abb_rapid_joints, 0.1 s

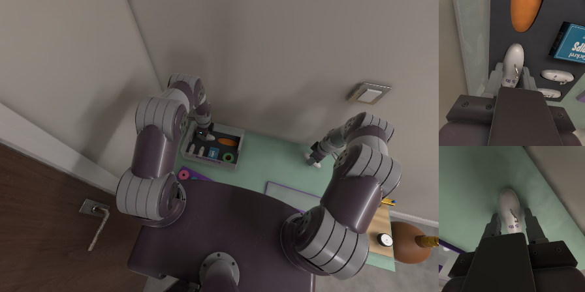R joints 19 76 23 58 0 21 -75, 479 -337 799, 1 -1 -100, 82 -57 1, 46. L joints 3 67 37 57 0 19 -94, 473 213 805, 0 0 -100, -100 1 0, 35. Torso joints 861. Base. Camera 4 15 1716, 42 11 -90, 25 -97 0
T_ROB_R: MoveAbsJ [19.5,76.4,23.0,58.4,-0.4,21.4,-74.7], vmax, fine, tool0;
T_ROB_R: g_MoveTo 46.2;
T_ROB_L: MoveAbsJ [3.3,67.0,36.9,57.2,-0.2,19.0,-93.8], vmax, fine, tool0;
T_ROB_L: g_MoveTo 34.7;
Set_torso [861.2];
Set_base [0.0,0.0,0.0];

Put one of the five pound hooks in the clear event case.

T_ROB_R: MoveAbsJ [19.5,76.5,23.0,58.4,-0.4,21.5,-74.7], vmax, fine, tool0;
T_ROB_R: g_MoveTo 14.3;
T_ROB_L: MoveAbsJ [3.4,67.0,36.9,57.3,-0.3,19.0,-93.7], vmax, fine, tool0;
T_ROB_L: g_MoveTo 49.7;
